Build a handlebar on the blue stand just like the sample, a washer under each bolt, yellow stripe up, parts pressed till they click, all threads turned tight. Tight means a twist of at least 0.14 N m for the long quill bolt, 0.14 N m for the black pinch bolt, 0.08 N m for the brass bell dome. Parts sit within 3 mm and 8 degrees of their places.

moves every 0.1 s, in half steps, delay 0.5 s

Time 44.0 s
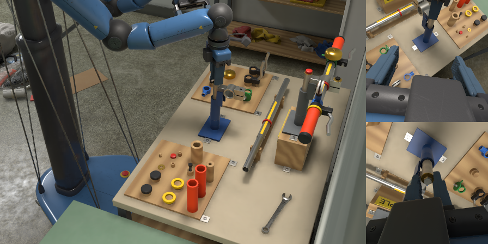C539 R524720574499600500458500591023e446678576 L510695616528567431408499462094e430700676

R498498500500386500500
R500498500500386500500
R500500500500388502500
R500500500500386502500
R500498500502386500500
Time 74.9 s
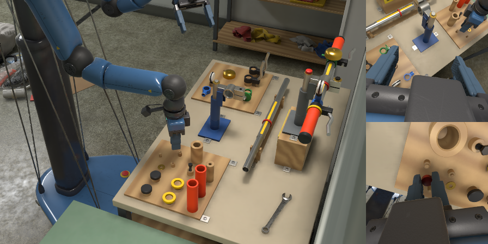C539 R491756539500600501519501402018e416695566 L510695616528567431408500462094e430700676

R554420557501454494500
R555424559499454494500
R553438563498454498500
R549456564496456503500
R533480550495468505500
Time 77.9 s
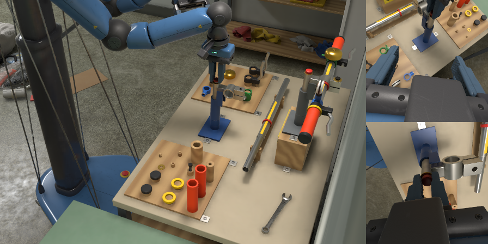C539 R524719575500600499591500460018e446678576 L510695616528567431408500462094e430700676

hold
R500496500
R500490500
R500486500
R500484498
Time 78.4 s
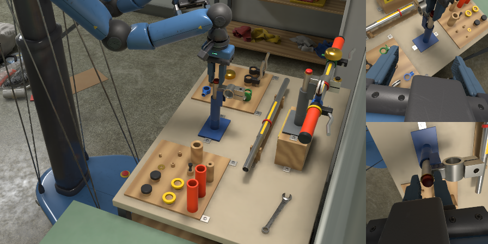C539 R524720575500600499591500460025e446678576 L510695616528567431408500462094e430700676

R500486498
R500494500
hold
R498500500502500500475
hold
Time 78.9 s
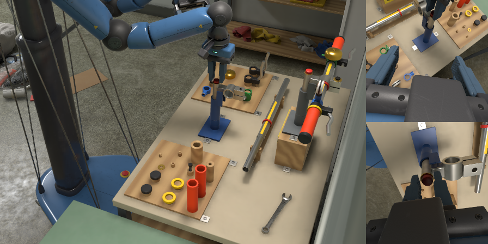C539 R524719575500600499591500460025e446678576 L510695616528567431408500462094e430700676

R500500500500500500500
hold
hold
hold
hold
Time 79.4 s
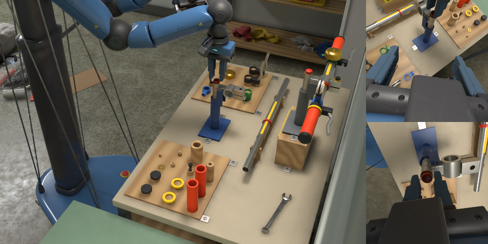C539 R524717575500600500591500460025e447678576 L510695616528567431408499462094e430700676

R498502500
R498506500
R500512500
R500516500
R500524500
R500534500
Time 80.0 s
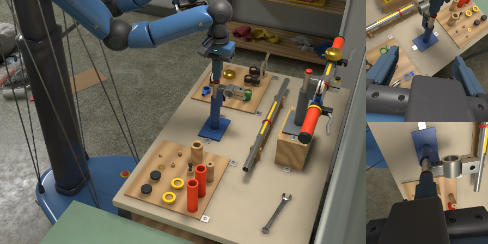C539 R524717575500600500591500460000e447678576 L510695616528567431408499462094e430700676

R500540498
R500548498
R500552498
R500554498
hold
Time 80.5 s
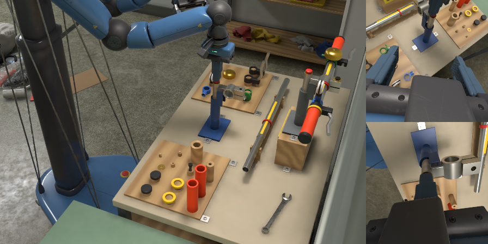C539 R524718575501600500591499460000e446678576 L509695616528567431408500462094e430700676

hold
R512508496500500502510 L512506496
R512508496500500502505
hold
L502498500
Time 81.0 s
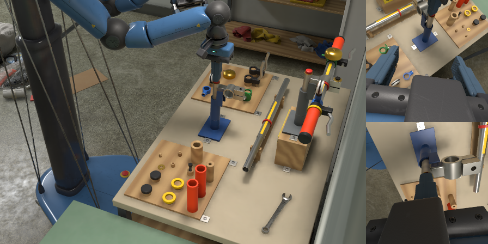C539 R524718575502600499591498460000e446678576 L508695617529567431408500462094e429700676

hold
R498506500
hold
R500504498
R500502498
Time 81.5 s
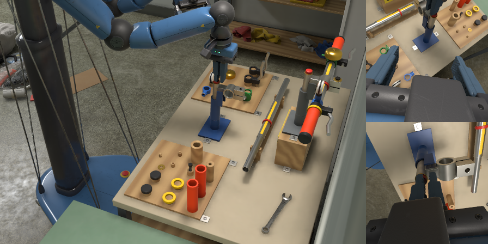C539 R526718574501600499591499460008e447677576 L511696616528567431408499461094e430700676

R500500498
R500498498
hold
hold
hold
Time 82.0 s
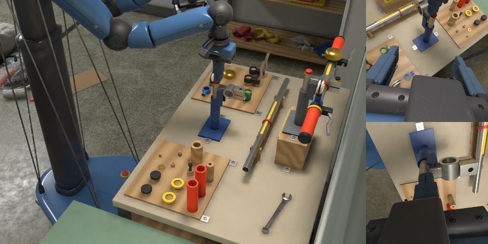C539 R525718575501600499591499460000e447677576 L510695616528567431408499461094e430700676

hold
R500486502 L502514502504502501460
R500472500499500496500 L505534503512504502460
R507458491500502486500 L511562505521508503460
R515450478501504476500 L515588506529512504500
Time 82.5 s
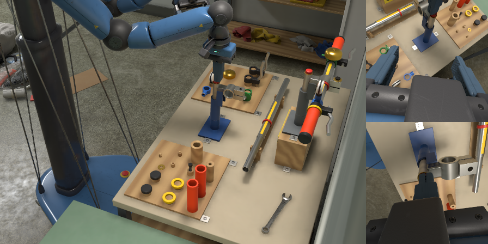C539 R525718574501600499591499460000e447677576 L510695616528567431408499462094e430700676

R524444466498506460500 L516600510537514505500
R528440458497508448500 L516606512541518506461
R524442456497508448500 L514608514541520506500
R519444461497508452500 L512608516541520506500
R512458472499504466500 L511606519542524508500
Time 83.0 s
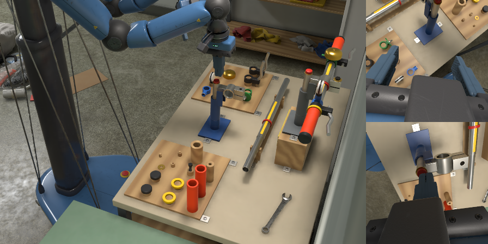C539 R526711573509600499591492459000e446678576 L512706617524575438406502466090e431700675

R508474483499502480500 L511602521540526509500
R505488493499502490500 L511594521539526507500
L507584519535524507500
L504560514527518504500
L501534510516512502500
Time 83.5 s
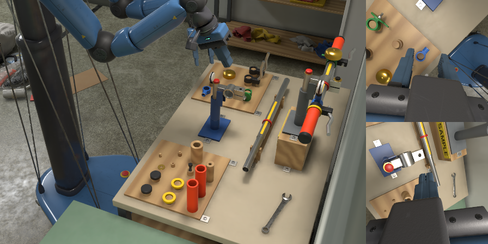C539 R532697563548588495577456454000e436686573 L516733620511593465402506483044e439700672

L499514506506506501500
hold
L500498500500500500500
hold
L500502500
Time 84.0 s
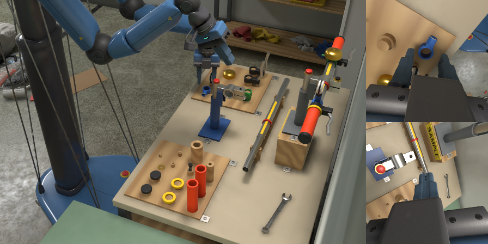C539 R534693561556583494572448453000e433687572 L518758625500600498400500509044e448698666

L500514500
L500526500500502500500
L502534500
L502538500500502498500
L500530500
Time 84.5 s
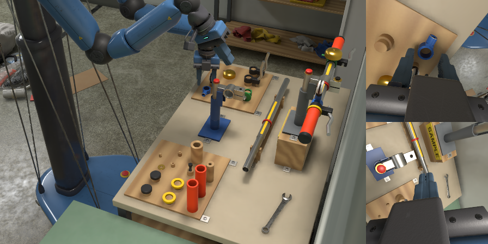C539 R533693561556583494572448453000e433687572 L518759626500600500401500511044e449698665

L500518500
hold
hold
L498500500500500500460
L498500500500500500460
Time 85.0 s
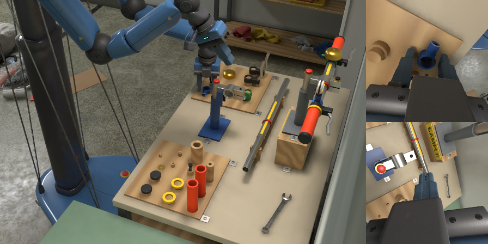C539 R533693561556583494572448453000e433687572 L519767626500600500401500512044e449697665

L498500500500500500460
hold
L500498500500500500461
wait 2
L500500500
hold
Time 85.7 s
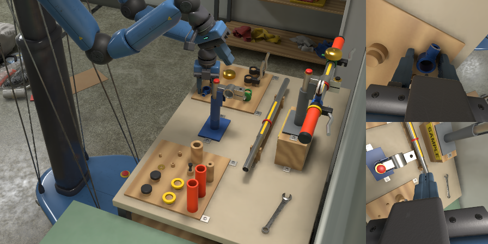C539 R533693561556583494572448453000e433687572 L518769626500600500401500512039e449697665

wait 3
L500490500
L498482498500502500500
L497476492500508500500
L494472485500518500500
L487482465500538500500
L479498448500556500500
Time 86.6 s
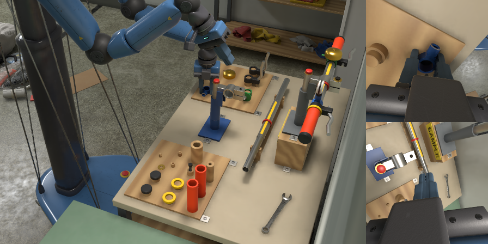C539 R533693561556583494572448453000e433687572 L519769626500600500401500512030e450697665

L476506441500564498500
L474508441498566498500
L473508439498566498500
L473508439500566500500
L473508439500568500500
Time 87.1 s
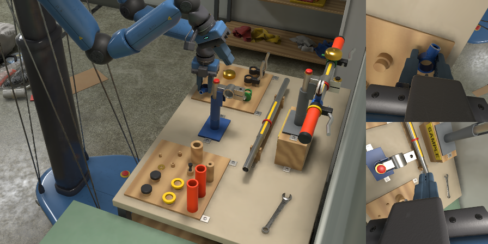C539 R533693561556583494572448453000e433687572 L516763620500600500406500534030e449697664

L473508437500568500500
L473508437500566500500
L473508439500566502500
L474508445500560502500
L477508455500550502500
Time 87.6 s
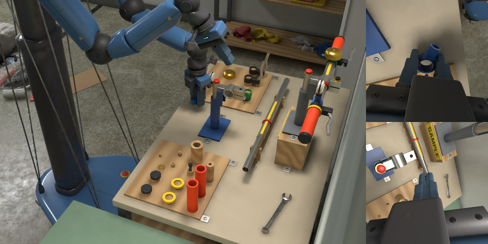C539 R533693561556583494572448453000e433687572 L509766603501600500445501584030e450696658

L486512472500532500500
L494512487500514500500
L497510496
L500506498
hold
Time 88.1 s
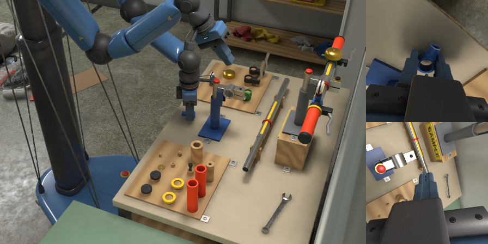C539 R533693561556583494572448453000e433687572 L501769587500600500503500600030e452693649

L500500502500500500500
hold
hold
L498500500500500500510
L498500500500500500507
hold
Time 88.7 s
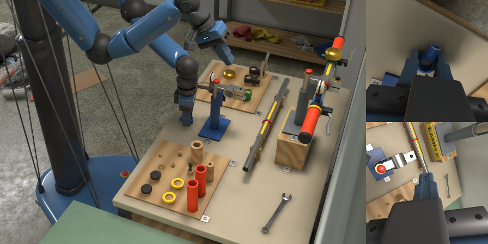C539 R533693561556583494572448453000e433687572 L500771584500600500514500599030e453692645

L500500500
R500500500500498498540 L502498500
R506502499499492494540 L500484500
R512508496498484488540 L500468500500496500500
R522514495499470476540 L506454499494482503500
R529518494497460464540 L510446499489464508500
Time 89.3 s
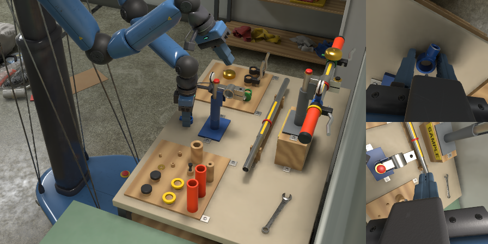C539 R533693561556583494572448453000e433687572 L500771584500600500514500599037e453692646

R531520490496460454528 L514444500487450510500
R531520488495466448500 L520442499486440512500
R526516484494476446500 L520438499482436517500
R522512483495486450500 L520438501482438519500
R514510486497496462500 L521436503482440519500
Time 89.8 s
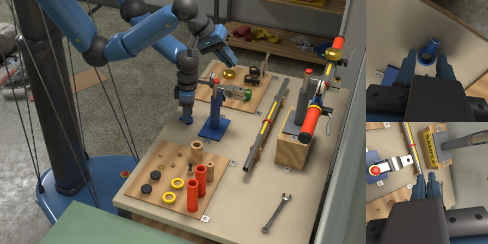C539 R536695560564577501572441464014e430689570 L501765584499600498508502600037e452693647

R507506489499502476500 L521432503482438519500
R501502494498502488500 L519430505483438523500
L521428505481442525500
R500500500 L521426505481442525500
L521424505482442527500
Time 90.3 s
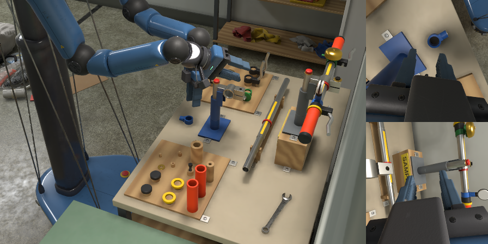C539 R544700557589542519545412485042e417694568 L506748584492598480453514587037e454694652

L521420505482444529500
L519418509482448531500
L520416511480448533500
L520414511481448535500
L520414511481452535500
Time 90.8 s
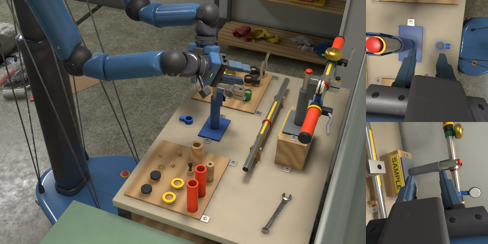C539 R545701555593532518534407486042e415695568 L511730585489591460414511549037e456694656

L520412513479454537500
L520410515479456539500
L518408516480458541500
L517406518480460541500
L517406518480462541500
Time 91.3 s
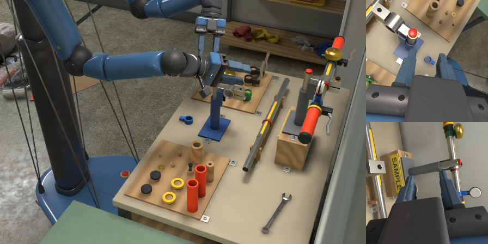C539 R545701555593532518534407486042e415695568 L517708587491579439401487498037e459694659

L515408518480466541500
L513416518481470539500
L510438515486478530500
L505462509491488519500
L503480504495494509500
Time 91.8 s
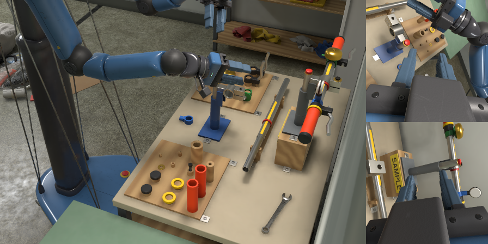C539 R545701555593532518534407486042e415695568 L523680592495561421425446463037e466692662

L500494500498498502500
hold
hold
L500502500
R500504500 L500506500
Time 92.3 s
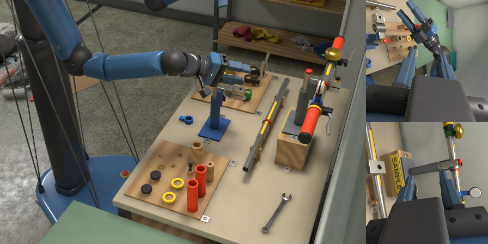C539 R545701555593532518534407486042e415695568 L526661596498548413454422458037e473689664

R500514500e500514500 L500516500e500514500
R500526500e500530500 L500526500e502528500
R500536500e500540500 L500534500e502538500
R500542500e500540500 L500542500e498542500
R500552500e498540500 L500552500e492544503
R500548500e498540500 L500548500e496542501
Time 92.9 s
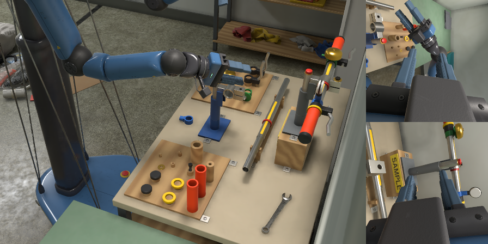C539 R545701555593532518534407486042e415695568 L526660596498547412457420458037e472689664

R498538500e500540500 L498538500e500540500
R498536500e500540500 L498536500e502538500
R500540500e500540500 L500540500e500540500
R500542500e500540500 L500542500e500540500
R500538500e500540500 L500538500e502538500
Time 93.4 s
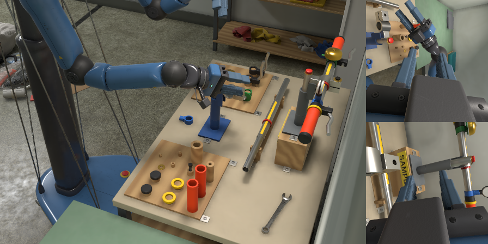C539 R545713555593532518534407486042e415705568 L526671596498547412457420458037e472699664

R500538500e500540500 L500538500e502540500
R500540500e500540500 L500538500e500540500
R500538500e500540500 L498536500e502538500
R498536500e500540500 L498536500e502540500
R498538500e500540500 L500538500e502540500
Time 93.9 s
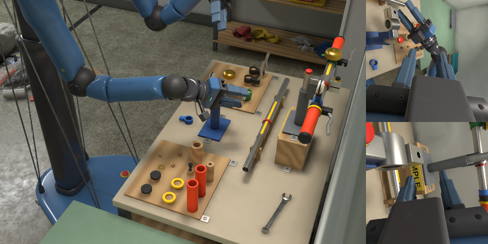C539 R545724555593532518534407486042e415716568 L526683596498547412457420458037e471710664

R500540500e500540500 L500540500e500540500
R500540500e500540500 L500540500e500540500
R500540500e500540500 L500540500e500540500
R500538500e500540500 L500538500e502540500
R500536500e500540500 L500536500e502540500
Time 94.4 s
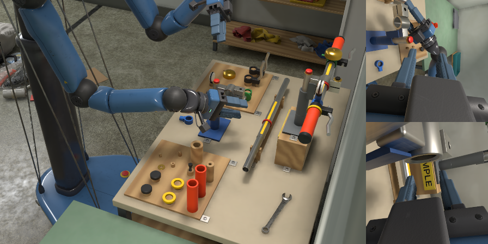C539 R545735555593532518534407486042e415728568 L526694596498547412457420458037e471722664

R500530500e500540500 L498530502e506536499
R500520500e502532500 L498522502e508530499
R500510500e500518500 L500512500
hold
L498500500
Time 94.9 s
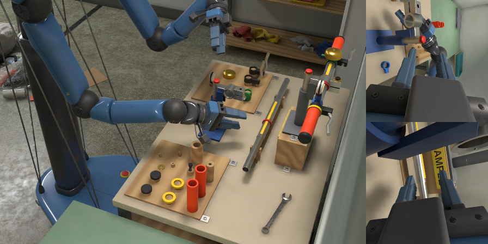C539 R545747555593532518534407486042e415739568 L526705596498547412457420458037e472733664

hold
hold
hold
R508502503
R519506505
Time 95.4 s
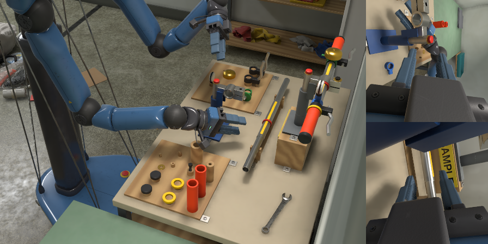C539 R545751555593532518534407486042e415746568 L526710596499547412457420458037e473739664

R535512507
R550518511
R559520514
R560522514
R556520512
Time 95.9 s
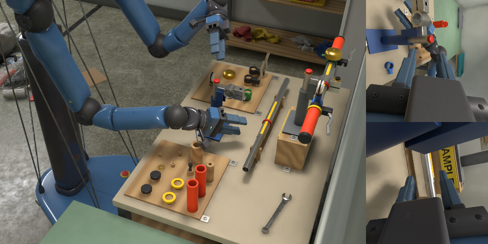C539 R546752555593532518534407486042e416745568 L526710596499547412457420458037e473739664

R548516509
R533510507
R519506503
R508502501
hold
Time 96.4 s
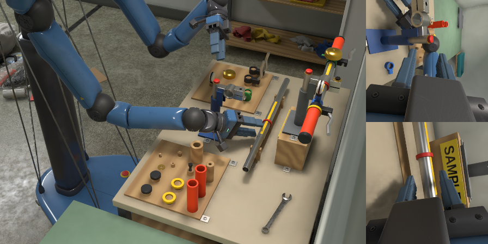C539 R560757558593532518534407486042e427740567 L526710596499547412457420458037e473739664

hold
R498500500500500500460
R500500500500500500460
R500500500500500500460
R500500500500500500460
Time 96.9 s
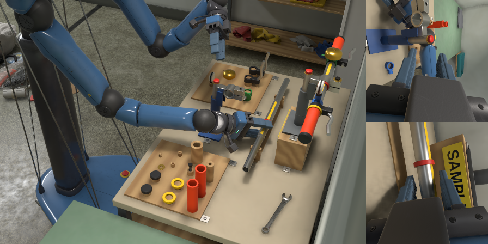C539 R568759560593532518534407486042e435736566 L526710596498547412457420458037e473739664

hold
hold
hold
hold
hold
hold
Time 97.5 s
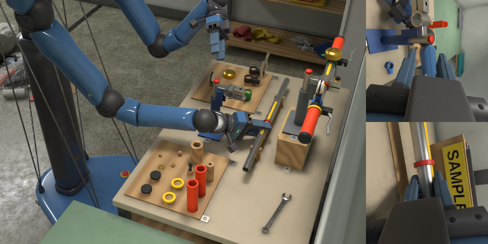C539 R568759560593532518534407486026e435736566 L526710596498547412457420458037e473739664

R498492500
R498482500
R500466500
R499456494
R493454477506504497500
R481458452509506495500
R466458428509506491500
R453452412505504489500
R447440411499500490500
R442432415495498491500
